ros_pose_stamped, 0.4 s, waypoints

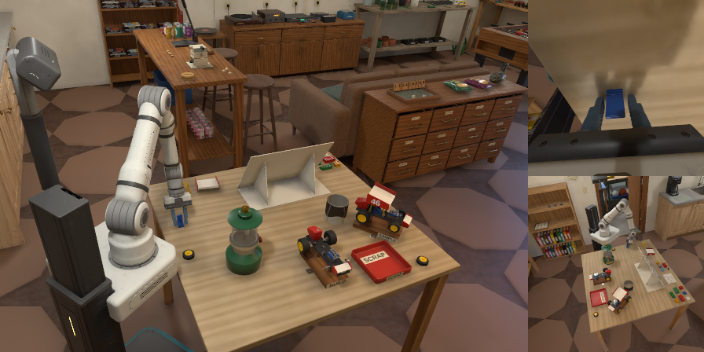R 386 89 18, -20 -27 -94, 81 -59 0, 36. Base. Camera -616 -899 1148, 73 43 -54, 53 -85 5
pose: {position: {x: 0.3857, y: 0.0890, z: 0.0185}, orientation: {x: 0.879, y: 0.446, z: -0.153, w: 0.078}}
gripper: {position: 0.0359}
base: {forward: 0.0000, left: 0.0000, turn_left: 0.000}

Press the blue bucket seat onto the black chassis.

pose: {position: {x: 0.3856, y: 0.0890, z: 0.0185}, orientation: {x: 0.879, y: 0.444, z: -0.153, w: 0.077}}
gripper: {position: 0.0001}
base: {forward: 0.0002, left: 0.0000, turn_left: 0.000}
